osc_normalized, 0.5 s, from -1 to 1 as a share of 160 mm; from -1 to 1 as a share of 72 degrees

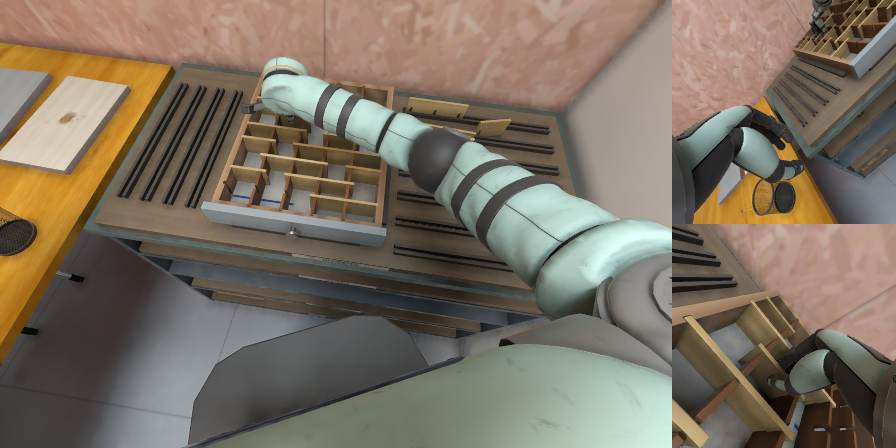R 666 -85 70, 6 -2 -100, 95 -29 7, 2, tips 15 32 105, 17 47 107, 3 46 105. L 403 390 228, 0 -1 -100, -90 43 0, 25, tips 13 -20 104, 18 -58 105, 3 -58 105. Base. Camera 123 -18 587, 42 -15 -89, -27 -96 4

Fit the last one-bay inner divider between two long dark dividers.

[-0.009, -0.082, 0.304, 0.000, 0.000, 0.000, 0.43, -0.007, -0.075, 0.001, 0.000, 0.078, -0.005, -0.001, 0.078, 0.007, 0.002, 0.000, -0.001, 0.000, 0.000, 0.000, 0.37, 0.000, 0.000, 0.000, 0.000, 0.000, 0.000, 0.000, 0.000, 0.000, 0.000, 0.000, 0.000]
